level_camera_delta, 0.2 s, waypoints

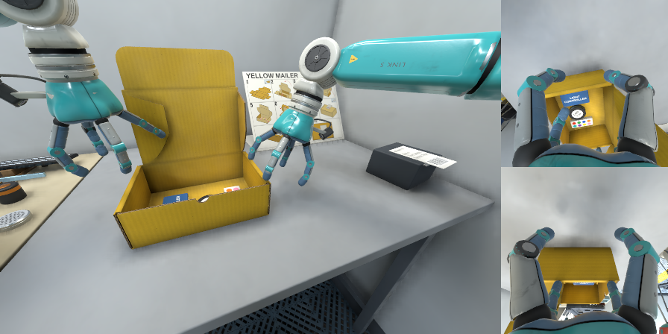R 59 190 344, -34 93 -11, -40 -25 -88, 113, tips 0 -62 123, 62 0 123, 0 65 122, -64 0 123. L -244 134 279, -2 99 10, -81 -8 58, 76, tips 0 45 123, 44 0 123, 0 -44 123, -96 0 109. Base. Head 0 29. Camera 1084, 0 48 88, 100 0 0

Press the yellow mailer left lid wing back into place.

R502514499501500495485t500500500i501500500m500481503r517500503 L499501521500495499501t500501500i500500500m500500500r501500500 B500500499 E499500
